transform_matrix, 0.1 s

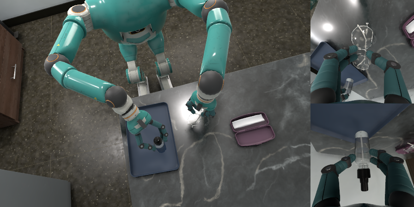R 763 -11 118, 57 37 -73, -54 84 1, 32, tips 0 -24 145, 12 24 147, -12 26 147. L 678 174 98, -5 -9 -99, 72 68 -10, 20, tips 0 18 145, 12 -19 146, -12 -18 146. Camera 980 51 893, -43 -4 -90, 21 97 -15
right matrix: -0.623 -0.537 0.569 0.763 -0.389 0.844 0.370 -0.011 -0.679 0.010 -0.735 0.118; gripper: 0.032; thumb: 0.000 -0.024 0.145; index: 0.012 0.024 0.147; middle: -0.012 0.026 0.147
left matrix: -0.689 0.723 -0.046 0.678 0.724 0.684 -0.091 0.174 -0.035 -0.096 -0.995 0.098; gripper: 0.020; thumb: 0.000 0.018 0.145; index: 0.012 -0.019 0.146; middle: -0.012 -0.018 0.146

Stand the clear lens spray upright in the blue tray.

right matrix: -0.624 -0.537 0.568 0.775 -0.389 0.844 0.369 -0.059 -0.677 0.009 -0.736 0.115; gripper: 0.018; thumb: 0.000 -0.012 0.141; index: 0.012 0.015 0.144; middle: -0.012 0.014 0.144
left matrix: -0.794 0.607 -0.047 0.674 0.607 0.786 -0.118 0.136 -0.035 -0.122 -0.992 0.097; gripper: 0.005; thumb: 0.000 0.012 0.142; index: 0.012 -0.013 0.144; middle: -0.012 -0.013 0.144
